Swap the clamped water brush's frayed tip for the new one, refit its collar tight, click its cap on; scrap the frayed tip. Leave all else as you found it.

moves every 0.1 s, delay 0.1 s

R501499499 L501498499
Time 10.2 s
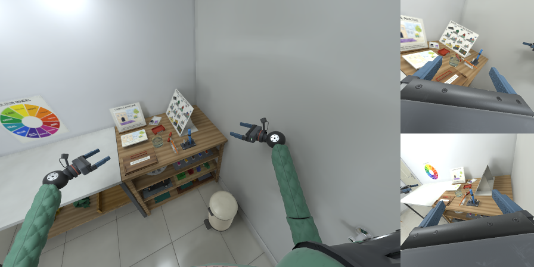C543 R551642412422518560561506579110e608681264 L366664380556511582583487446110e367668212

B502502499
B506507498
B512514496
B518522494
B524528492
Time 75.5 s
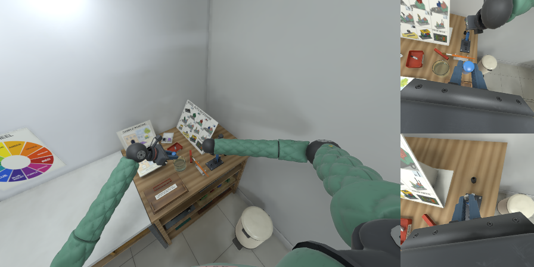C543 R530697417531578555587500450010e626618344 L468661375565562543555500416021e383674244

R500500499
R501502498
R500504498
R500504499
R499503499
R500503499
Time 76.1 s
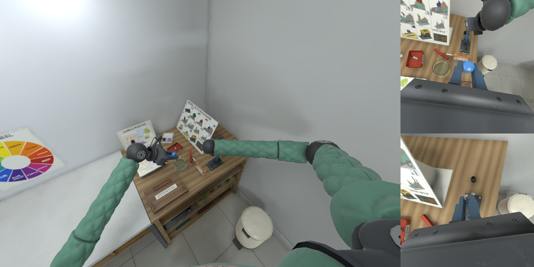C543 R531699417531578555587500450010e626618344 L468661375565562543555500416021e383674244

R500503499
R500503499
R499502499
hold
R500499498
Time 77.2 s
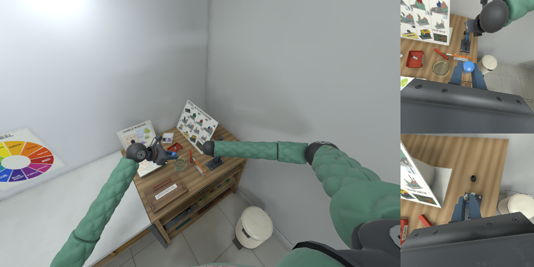C543 R531701417531578555587500450022e625619343 L468661375565562543555500416021e383674244

R499496499
R499489499
R500479499
R500470499499500500500
R502467502497499500514e505483507
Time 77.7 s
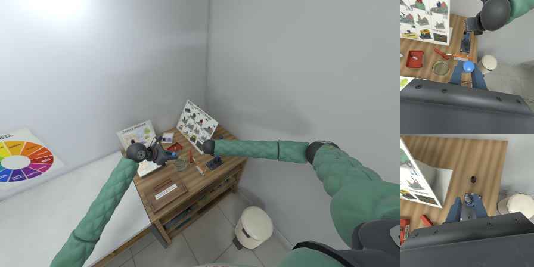C543 R531698417531578555587500450028e626618343 L468661375565562543555500416021e383674244

R509476510493497501500
R517490517489494502500
R524504523486493503500
R525514524484492504500
R522520521483491505500
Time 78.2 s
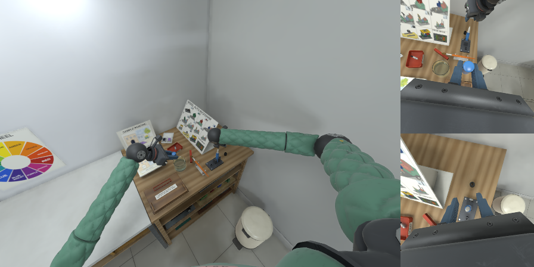C543 R537690424526585545590495457042e632610345 L468661375565562543555500416021e383674244

R518522517483490506500
R515524515483490506500
R513527513484490507500
R512532511485490507500
R511536508486490507500
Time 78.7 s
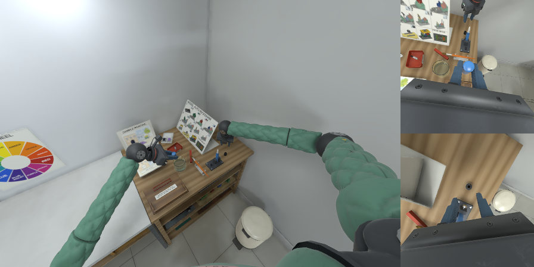C543 R546703434512597520597494475042e632609345 L468661375565562543555500416021e382674244

R507540505487490507500
R503538502489492506500
R501530500
R499516499499498501500
R500507498
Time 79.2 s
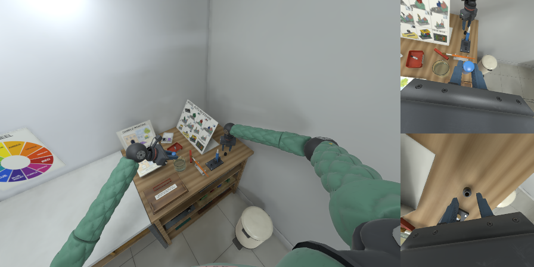C543 R550722437500600500599500489042e623616346 L468661374565562543555500416021e382674244

R500501498500500500500
hold
hold
R499498499
hold
hold
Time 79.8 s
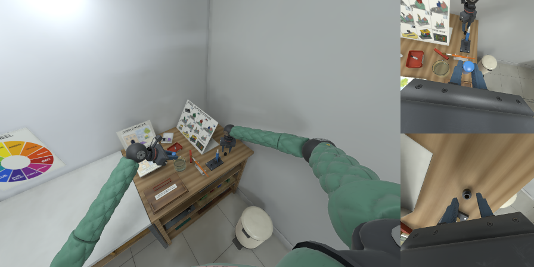C543 R550725437500600500599500490042e623618346 L468661375565562543555500416021e383674244

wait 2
R499502498
R499507498
R499512498
R499514499e484507505
R499512499
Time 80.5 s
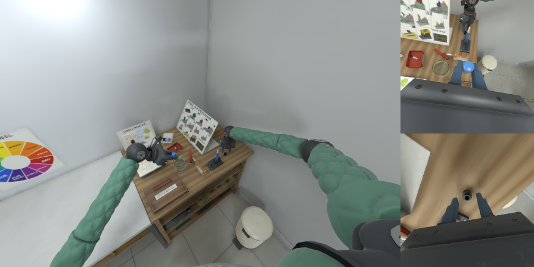C543 R550728436500600500599500490042e621619346 L468661375565562543555500416021e383674244

R499508499
hold
R500500499
hold
R499498499500500500477
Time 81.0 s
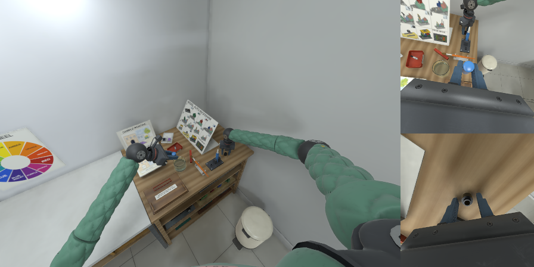C543 R550732436500600500599500490042e619620346 L468661374565562543555500416021e383674244

hold
hold
hold
R500495499
R500488499
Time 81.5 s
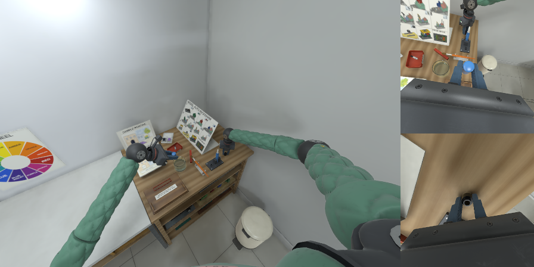C543 R550732436500600500599500490024e619620346 L468661375565562543555500416021e383674244

R500479499500500500490
R500471498
R501464496500498500500
R504462491500493500500
R505461486500488500500
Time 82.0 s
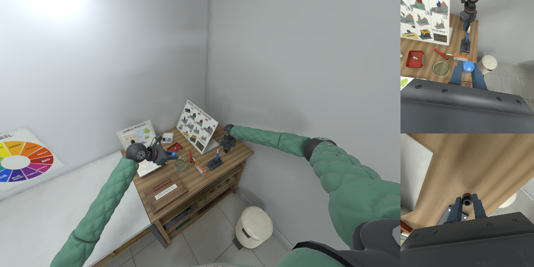C543 R550722436500600500600500491024e624616346 L468661374565562543555500416021e383674244

R504458483500484500500
R501458480500481500500
R497460479500480500500e514480500
R493465479499481500500
R489467480499481499500
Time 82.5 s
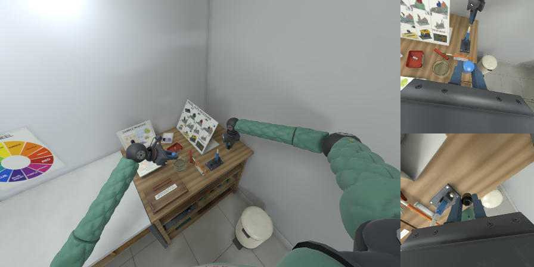C543 R551702428500600501598500519024e637606343 L468661375565562543555500416021e382674244

R484470478499481499500
R478472478500481500500
R472477480500481500500
R465484484500482500500
R464494492500485500500
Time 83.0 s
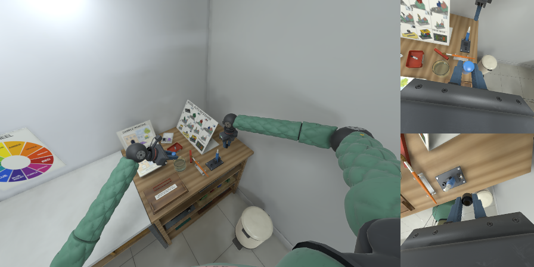C543 R543688418500600500586500550024e640599343 L468661375565562543555500416021e382674244

R470504500500489500500
R482510505500493500500
R491512503
R498509500 L500498498
R500504498
